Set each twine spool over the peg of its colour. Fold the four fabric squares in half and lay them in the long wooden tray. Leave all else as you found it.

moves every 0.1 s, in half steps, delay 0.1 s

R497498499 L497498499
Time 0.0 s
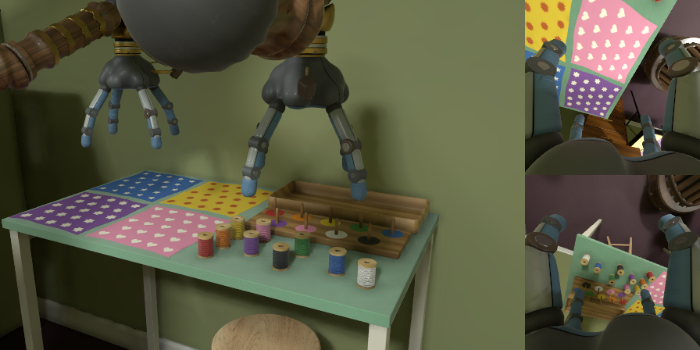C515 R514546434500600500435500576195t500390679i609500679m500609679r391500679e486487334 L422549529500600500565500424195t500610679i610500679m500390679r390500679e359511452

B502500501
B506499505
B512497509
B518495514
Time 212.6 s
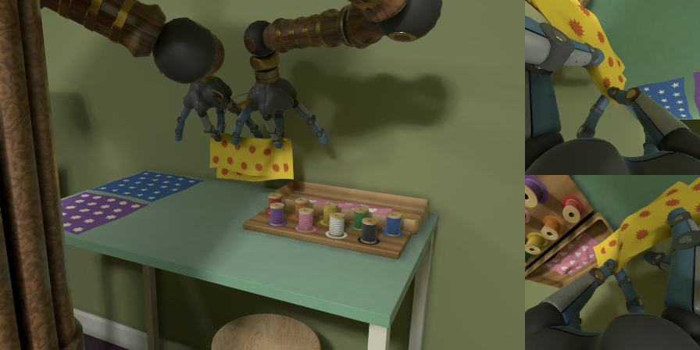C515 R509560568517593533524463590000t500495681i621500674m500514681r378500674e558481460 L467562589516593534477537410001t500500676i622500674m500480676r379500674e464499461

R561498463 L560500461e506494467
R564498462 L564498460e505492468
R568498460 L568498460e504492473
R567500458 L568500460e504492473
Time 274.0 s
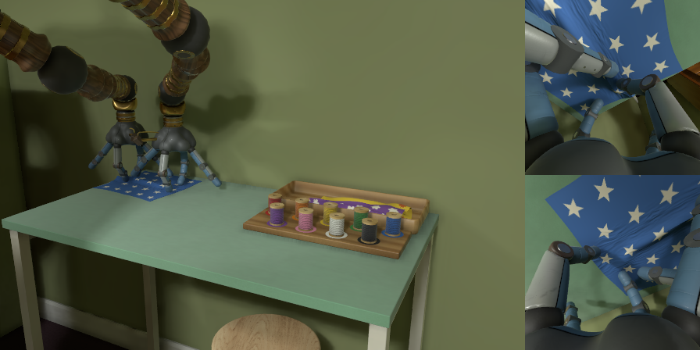C515 R430603614500600501531499595053t500457679i646500657m500530680r358500661e455491520 L388603637500600501469500405044t500523679i646500657m500460679r354500657e382512534

Rm500494500 Lt500494500
Rm500494500 Lt500493499
Rm500494500 Lt500493499
Rm500493499 Lt500493499
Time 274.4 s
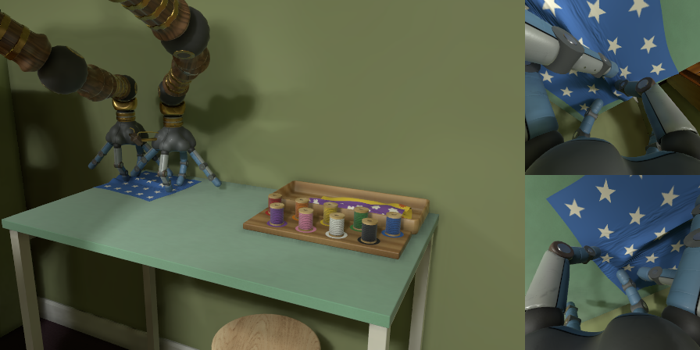C515 R430603614500600501531500595048t500458679i646500657m500525680r358500661e455491520 L388603637500600500469500405039t500518680i646500657m500459679r354500657e382512534

Rm500493499 L499504496t500494500
Rm500493499 Lt500494500
Rm500493499 Lt500494499
Rm500493499 L497506499t500493499
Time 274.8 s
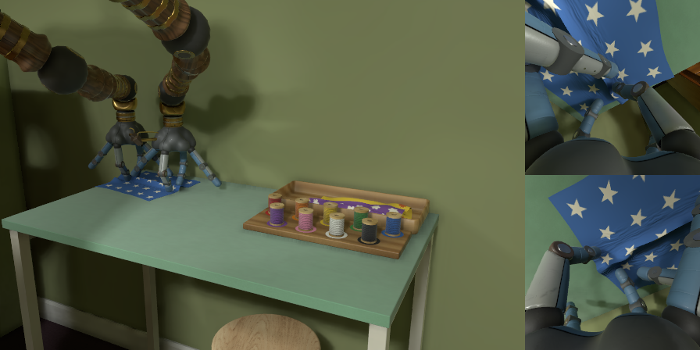C515 R430603614500600501531499595041t500458679i646500657m500520680r358500661e455491520 L388603636500600500469500405032t500511680i646500657m500459679r354500657e382512533

Rm500494499 L498506501t500492500
R500508494m500494499 Lt500493500
Rm500494499 Lt500495497i499500501m500506498r501500501
R498508494m500495500 Lt500492494i495500504m500511497r504500503
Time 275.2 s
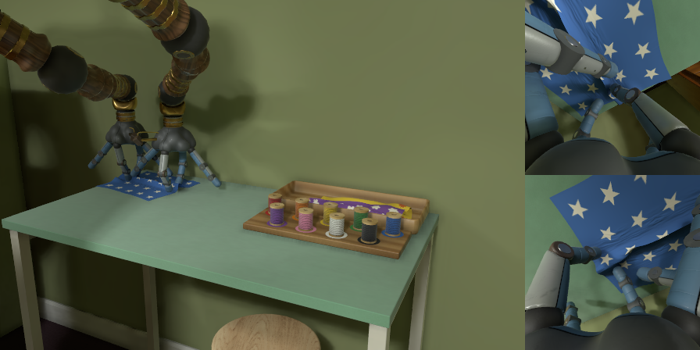C515 R430603614499600500531500595035t500459678i646500657m500514679r358500661e454491520 L388603636500600500469500405026t500506682i646500657m500460679r354500657e382512534

Rm500495500 L499506503t500491493i492500506m500514495r508500507
Rm500495500 L498502501t500493495i492500506r508500507
R499508492m500494501 Lt500495497i492500506m500506498r508500506
Rm500493502 Lt500498500i492500506r508500506
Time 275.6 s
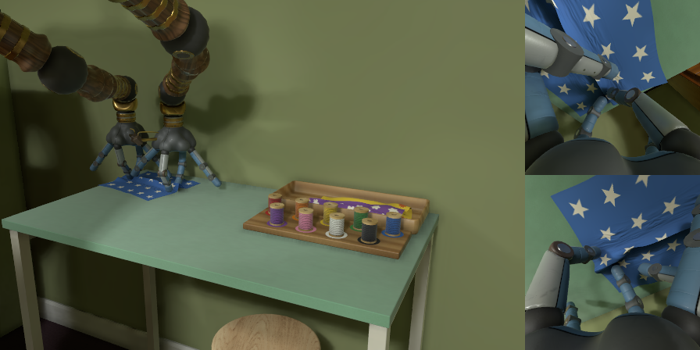C515 R430603614499600500531500595032t500458679i646500657m500509679r358500661e455491520 L388604637500600500469500405004t500497674i638500663m500473675r361500664e382512534

Rm500493500 Lt500505506i509500494m500496505r492500493
Rt500504499i499500501m500495496 Lm500496504
Rt500507498i495500505m500491493r499500499 L499498498m500498503
Rt500509497i492500506m500489492r504500503 Lm500503501
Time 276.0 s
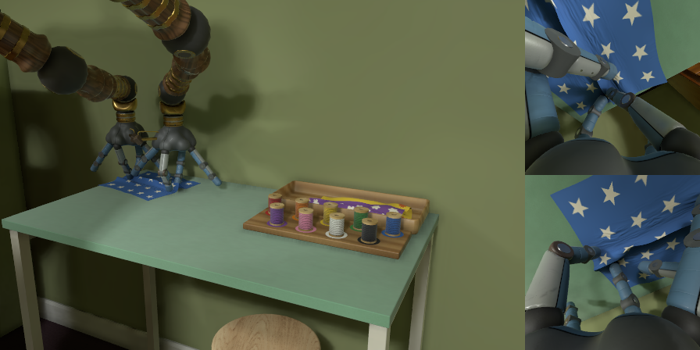C515 R430603614500600501531499595026t500458679i646500657m500504680r358500661e455491520 L388603637500600500469500405007t500498678i643500660m500471678r359500662e382512533

Ri492500506r507500506
Ri492500506r507500506 Lm500504500
Ri492500506m500498500r505500504 Lm500506500
Ri492500505r505500503
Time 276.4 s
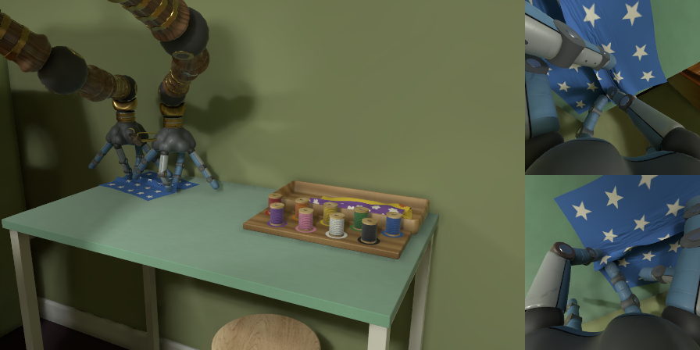C515 R429604613499600499530501595011t500463677i637500664m500494673r365500667e454492520 L388603637500600501469501405006t500499679i644500659m500473679r355500658e382512533

Ri492500505 Lm500506500
Ri492500505r502500501 Lm500507499
Ri492500505r505500503 Lm500507499
Ri491500505r506500504 Lm500508499
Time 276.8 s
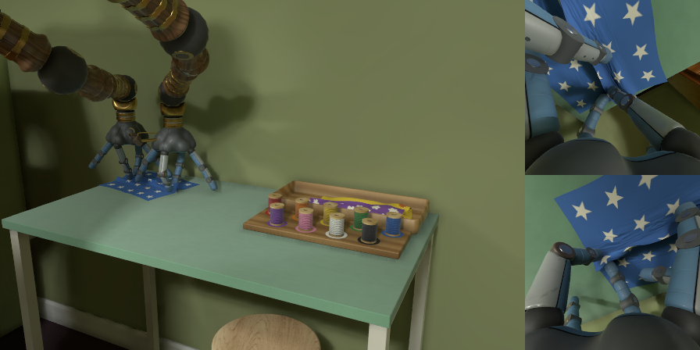C515 R429604613499600499531501595010t500463677i628500671m500493674r371500670e454492520 L388603637500600501469501405004t500501680i644500659m500477680r355500658e382512533

Ri492500504 Lm500507499
Ri494500503 Lm500508499
Ri495500502r501500500 Lm500508499
Rr499500499 Lt500498499m500506497
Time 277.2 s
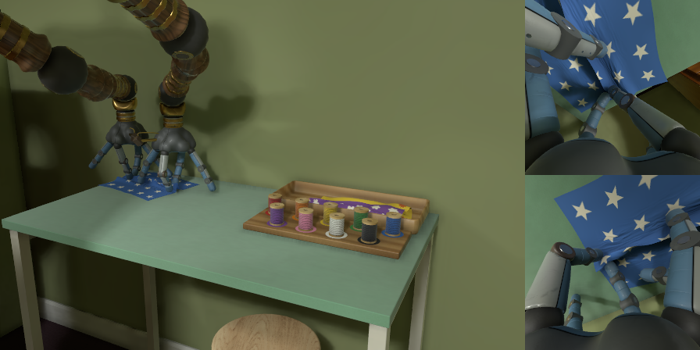C515 R429604613499600499531501595010t500463677i618500676m500493674r376500674e454492520 L388603637500600501469501405001t500502680i644500659m500481681r355500658e382512533

Rr499500499 Lt500494497i499500500m500511494r503500503
Rr502500501 Lt500490495i495500504m500515491r508500506
Rm500499499 Li492500507m500516491
R500504500504500499500t500508497i501500500m500494496 Lt500487493i493500505m500521488r508500506
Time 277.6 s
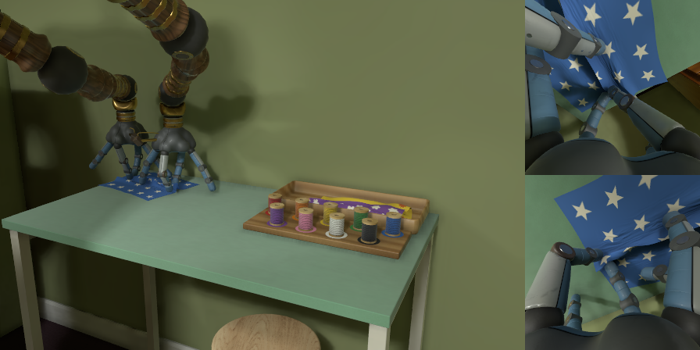C515 R429604613499600499531501595010t500463677i615500677m500493674r377500674e454492520 L388603637500600501469501405000t500501680i638500664m500481681r359500662e382512533

R500504500506500498500t500509497m500494495r502500501 Li494500504m500522487r508500506
R499504498507500497500m500494496 L497506497i495500503r508500505
R499502496507500497500m500496499r502500501 Li492500505r508500505
R499504498506500498500 Li492500505r508500505
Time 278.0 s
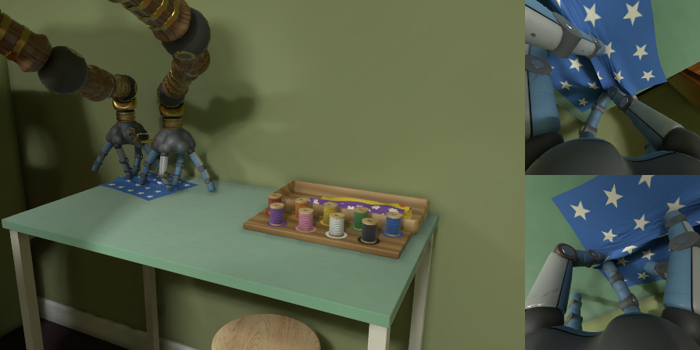C515 R429604613500600501530499595000t500469675i616500677m500489670r379500675e456492520 L388603637500600501469501405000t500501680i632500669m500481680r368500668e382512533

R499504498506500498500t500503499 Li492500505r508500505
Rt500504499i499500500m500497499r501500500 Li494500503r509500505
Lr508500504
Rm500497499r501500500 Lr506500503
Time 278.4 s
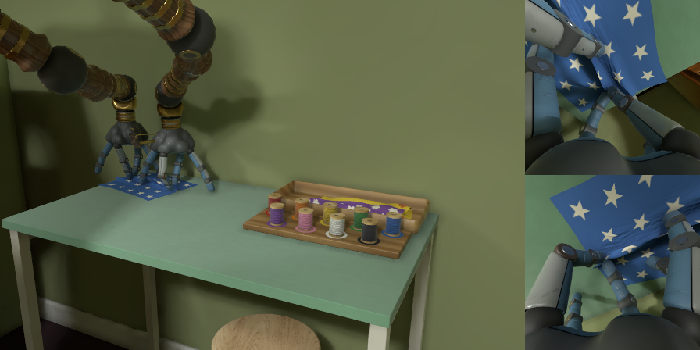C515 R430604613501600504531495595000t500469675i616500677m500487671r380500676e458491519 L388603637500600501469501405000t500500679i623500674m500481680r377500674e382512533

Rt500505498r503500501 Li497500501r505500502
Rm500497498 Li496500502
Rt500507498m500495497r503500501 Li496500502
Li496500501
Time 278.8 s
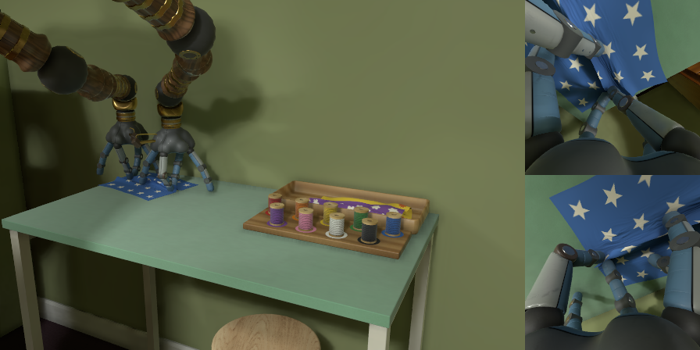C515 R430604613501600504531496595000t500468676i615500677m501487672r383500676e458491519 L388603637500600501469501405000t500501679i619500676m500481680r384500677e382512533

hold
R499506496 Li499500500
hold
hold
hold
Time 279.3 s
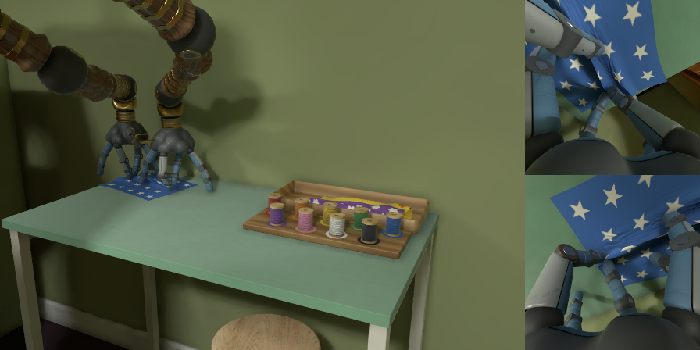C515 R430603613501600504531496595000t500469676i615500677m501487672r385500677e458491519 L388603637500600501469501405000t500501679i616500677m500481680r385500677e382512533

hold
R499504498 L499504496
R499502498 L499500496500500500500
R499498496 L498496494
R499494496499500498500t500507497 L497492497501498497500
R499488498 L499488496503498497500t500487493
R499484498 L499482496
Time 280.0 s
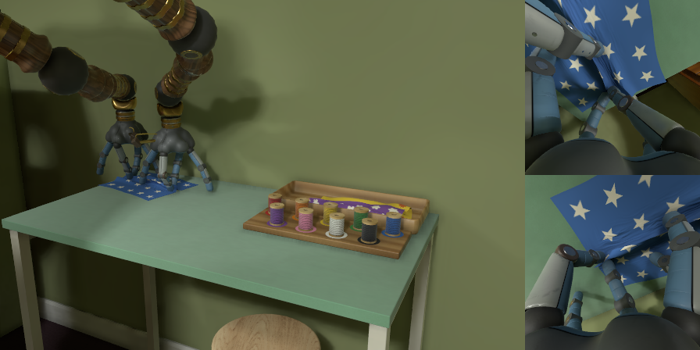C515 R430603613502600504531496595000t500469677i615500677m501487672r385500677e458491519 L388602636501600501469501405000t500500679i616500677m501482680r385500677e383513532

R500480496 L500480494504500499500
R499478496502498499500 L498478494504498499500
R499474498504498499500 L497476493504496499500
R497470499504496499500 L497472493504496499500
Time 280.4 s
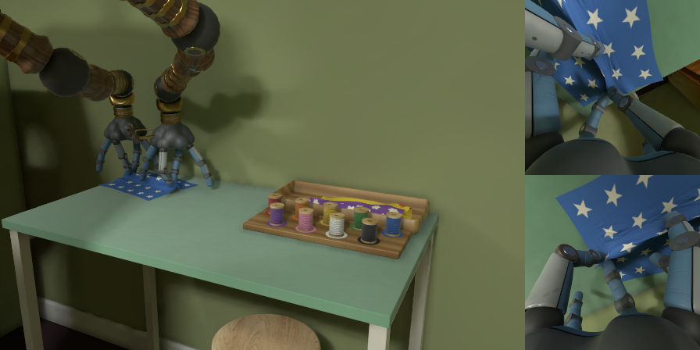C515 R430599613503600504530495595000t500469677i615500677m501487672r385500677e461489519 L388598636502600504470504405000t500500679i616500677m501482680r385500677e385513529

R500468500504496499500 L496470491504496499500
R500468500503496497500 L496470491503494497500
R498470501503494497500e503482503 L496472491503494497500
R497474499504494499500e507480502 L495476493504496499500
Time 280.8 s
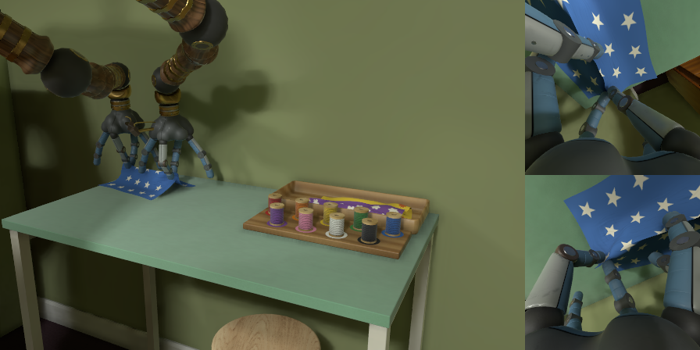C515 R430593614504600507527492596000t500469677i615500677m501487672r385500677e465486518 L387592635504600507474508404000t500500679i616500677m501482680r385500677e387513525

R499480498504496499500e504490500 L497482493
R499488498 L498488494500498500500
R497494499
L497498499
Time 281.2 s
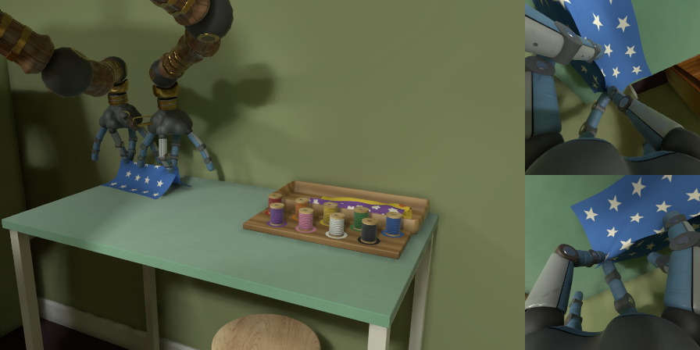C515 R430589614505599510524489597000t500469677i615500677m501487672r385500677e467482518 L387588633505600509477509403000t500500679i616500677m501482680r385500677e389513523

L497498499
hold
hold
hold
R501490497502500499500 L499492498502500499500
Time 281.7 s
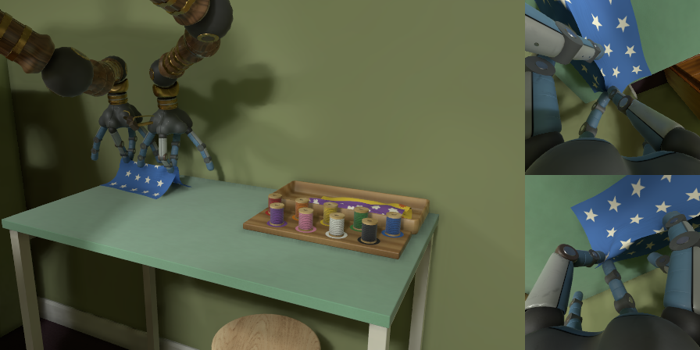C515 R430589614505599510524489597000t500469677i615500677m501487672r385500677e467482518 L387588634505600508477509403000t500500679i616500677m501482680r385500677e389513523

R503482497504498499500 L500482496504498499500
R505470496504496499500 L504472494506498498500e513490495
R506462498503496497500 L508464493506498498500
R510454498505496496500 L507456491505496496500
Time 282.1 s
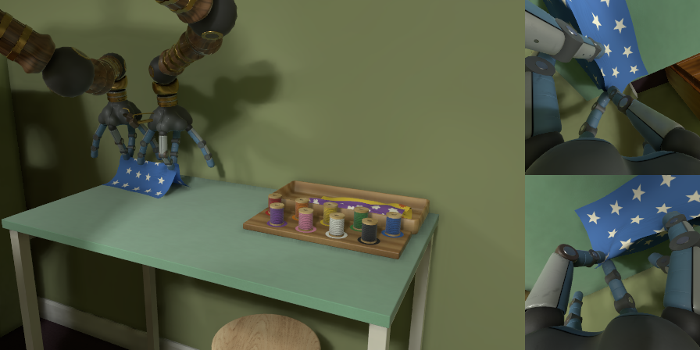C515 R430585614506599512522487597000t500469677i615500677m501487672r385500677e470480517 L387585633506599511478512403000t500500679i616500677m501482680r385500677e390512521

R509452496506496498500e520472496 L509454490507496495500
R509454494506496498500 L509456490507496497500
R509458494505496496500 L512460491506496498500
R512462493505496496500 L513464490505496496500
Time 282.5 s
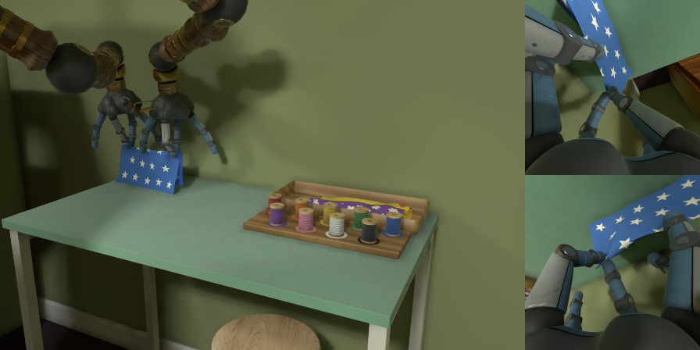C515 R433574614508598516518482597000t500469677i615500677m501487672r385500677e477473515 L390574632508598517481518403000t500500679i616500677m501482680r385500677e395510515

R519466493506498498500 L516468487505496496500
R522468489506498498500 L521470483505498496500
R526466485505498496500e526478485 L525470481506498498500e516488481
R529466482505498496500e529476482 L531470479506498498500
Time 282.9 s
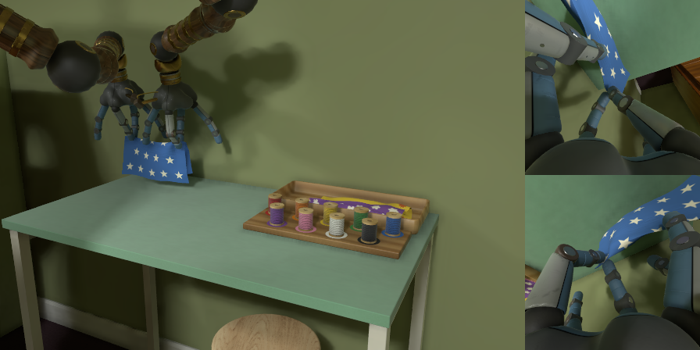C515 R437568613510597520516478596000t500469677i615500677m501487672r385500677e482470512 L394568630510597520484522404000t500500679i616500677m501482680r385500677e397509511

R534470482503498497500e529480480 L532470479505498496500
R538472481503498497500 L534472478503498497500
R537476479503498497500 L534476478504498499500
R537480479504498499500 L534482478504498499500
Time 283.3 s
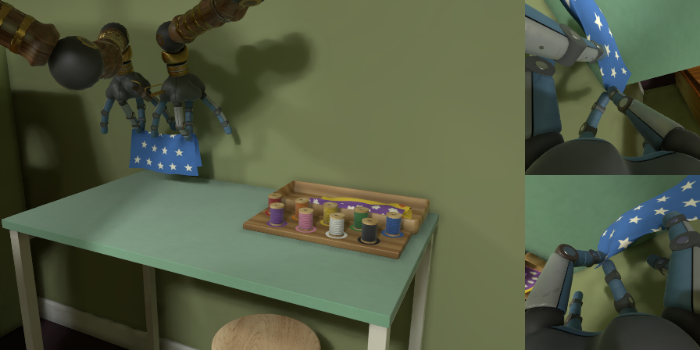C515 R444561609512596524514475596000t500469677i615500677m501487672r385500677e490464507 L401562625512596524486525404000t500500679i616500677m501482680r385500677e401507505

R535482480504498499500 L535484475503498497500
R537484479503498497500e526488474 L537486474503498497500
R541488477e525490475 L541488473504500499500
R545490473501500497500e529490469 L545490472504500499500
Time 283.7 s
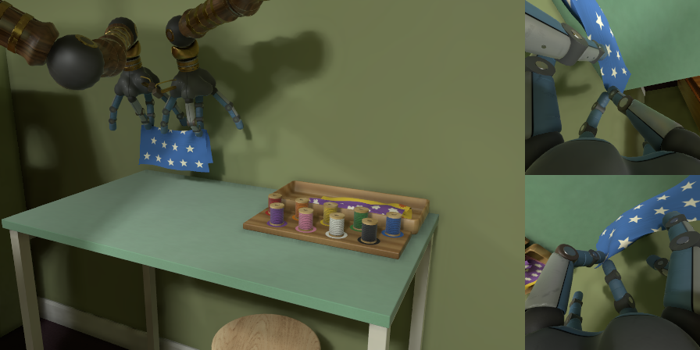C515 R453557605513595527512471595000t500469677i615500677m501487672r385500677e497461500 L410558620513595527488528405000t500500679i616500677m501482680r385500677e403506498

R551490471504500499500 L548492470
R553488470 L554492468501500497500e511490474
R555490470501498497500 L554490468503500497500e511488474
R551492471501498497500 L550490469e507490476
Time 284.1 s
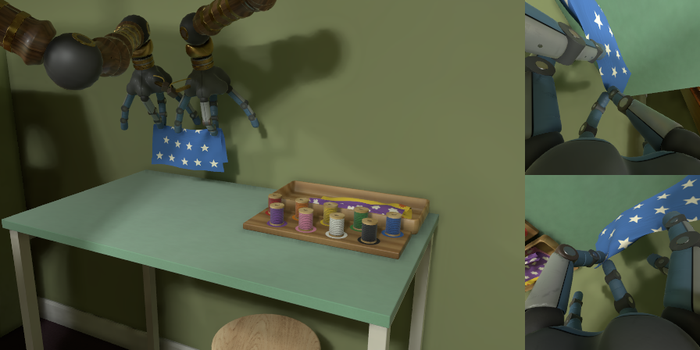C515 R465555599514595529511469595000t500469677i615500677m501487672r385500677e505459491 L421556614514595529488530405000t500500679i616500677m501482680r385500677e405505490

R546492471502500499500 L546494471502498499500e505492481
R542494475 L540496476501498497500e504494483
R535494480501500497500 L534494478501500497500e504496488
R523496487 L524496484e504496494
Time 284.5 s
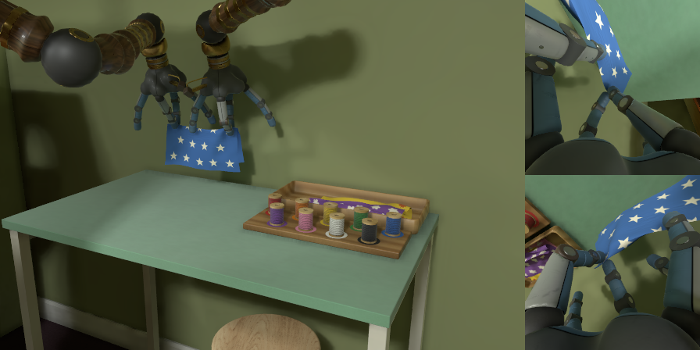C515 R476554593515594530510468594000t500469677i615500677m501487672r385500677e512457483 L433555608515594530490532406000t500500679i616500677m501482680r385500677e406504484

R513496490 L513496490
L505498496
R499498498
R497498499
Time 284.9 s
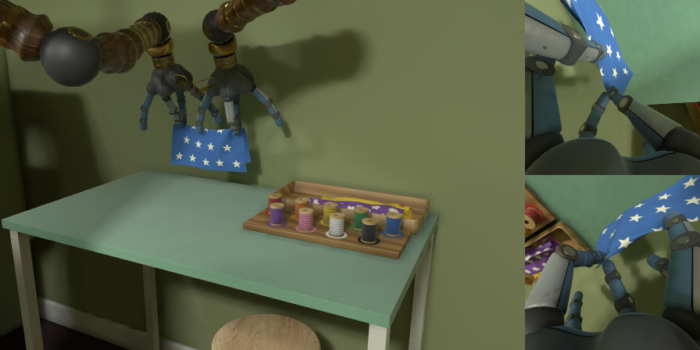C515 R480553591515594531510468594000t500469677i615500677m501487672r385500677e514457480 L437555606515594531490532406000t500500679i616500677m501482680r385500677e407503482

hold
hold
hold
L496498500
R496498501 L494498500
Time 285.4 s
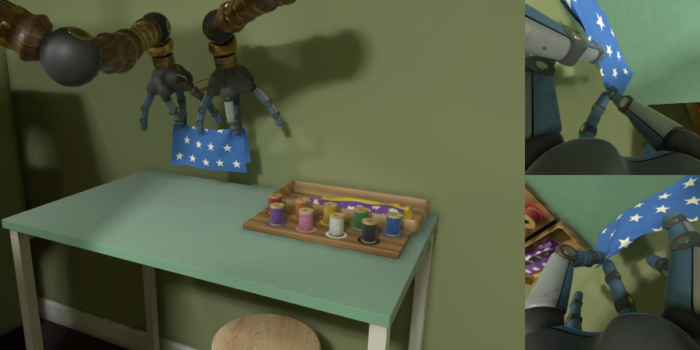C515 R480553591516594531510468594000t500469677i615500677m501487672r385500677e514457480 L437555606515594530490532406000t500500679i616500677m501482680r385500677e407503482

hold
R496498500
hold
hold
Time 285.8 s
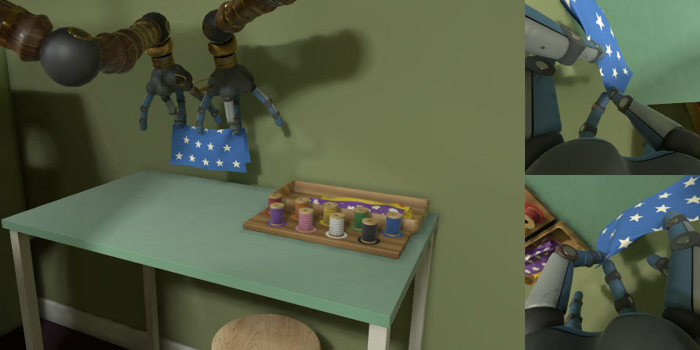C515 R480553591516594530510468594000t500469677i615500677m501487672r385500677e513457480 L436555606515594530490532406000t500500679i616500677m501482680r385500677e407503482

B500498500
B500491500
B500481501
B500472501
